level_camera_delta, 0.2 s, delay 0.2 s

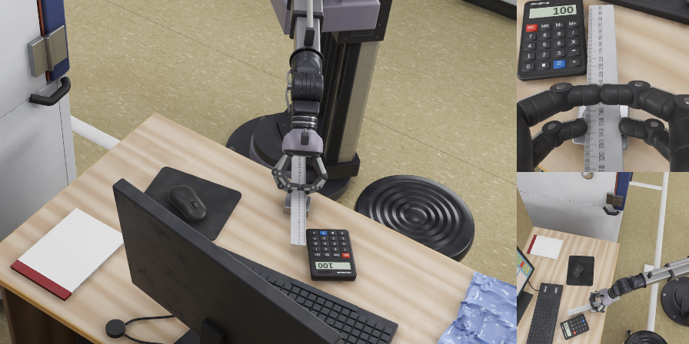R 204 1376 1351, -2 68 -73, -100 0 3, 0, tips 18 -7 125, 18 5 125, -18 21 131, -18 -22 131. Camera 1437, 6 70 72, 100 -8 0

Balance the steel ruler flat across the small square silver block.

R500500500500500500550t500473507i500530507m500512500r500489500
